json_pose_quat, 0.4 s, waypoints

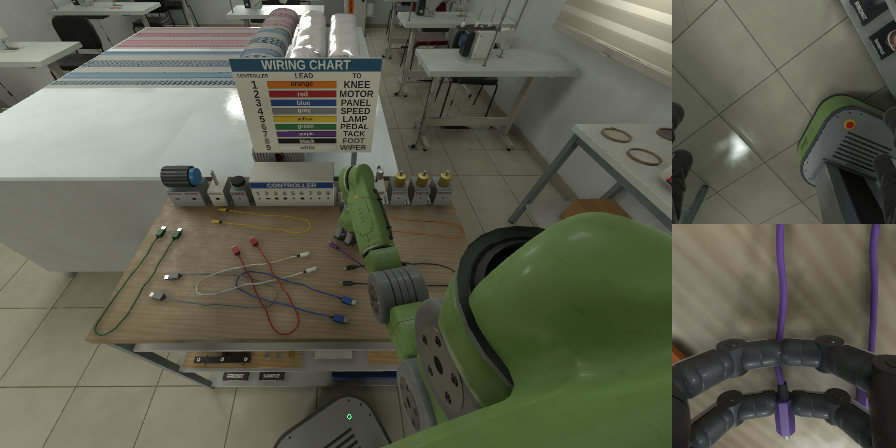R 521 -344 9, 0 0 -100, -28 96 0, 0, tips 18 -6 129, 18 3 129, -18 10 129, -18 -12 129. L 299 499 26, 0 0 -100, 38 -93 0, 126, tips 18 74 147, 18 -74 147, -18 -74 147, -18 74 147. Base. Head -30 50. Camera 100 -38 700, 56 -32 -76, -50 -87 0
{"right": {"position": [0.521, -0.344, 0.009], "rotation": [0.001, -0.142, 0.990, -0.001], "gripper": 0.000, "thumb": [0.018, -0.006, 0.129], "index": [0.018, 0.003, 0.129], "middle": [-0.018, 0.010, 0.129], "ring": [-0.018, -0.012, 0.129]}, "left": {"position": [0.299, 0.499, 0.026], "rotation": [0.001, -0.981, -0.193, 0.002], "gripper": 0.126, "thumb": [0.018, 0.074, 0.147], "index": [0.018, -0.074, 0.147], "middle": [-0.018, -0.074, 0.147], "ring": [-0.018, 0.074, 0.147]}, "base": [0.000, 0.000, 0.000], "head": [-0.524, 0.868]}

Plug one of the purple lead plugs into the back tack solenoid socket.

{"right": {"position": [0.503, -0.384, 0.046], "rotation": [0.002, -0.063, 0.998, -0.001], "thumb": [0.018, 0.009, 0.118], "index": [0.018, -0.019, 0.111], "middle": [-0.018, -0.012, 0.113], "ring": [-0.018, 0.012, 0.112]}}
